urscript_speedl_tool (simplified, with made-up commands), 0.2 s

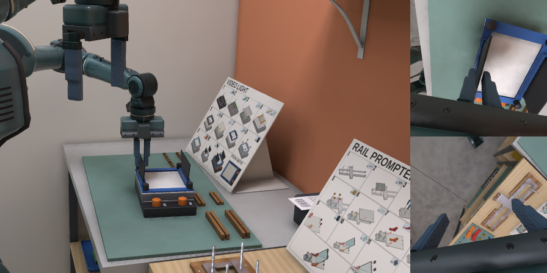R -156 175 869, 0 100 0, 37 0 93, 110. L -148 501 1475, 0 100 1, 97 0 23, 12. Base. Camera 620, 1 28 96, 100 -4 0

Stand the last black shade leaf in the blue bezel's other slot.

right: speedl(in_tool([0.000, 0.000, 0.000, 0.00, 0.00, 0.00]), a=5)
right: rq_move(0)
left: speedl(in_tool([-0.001, 0.002, -0.073, 0.00, 0.00, 0.00]), a=5)
left: rq_move(226)
set_base([0.000, 0.000, 0.00])
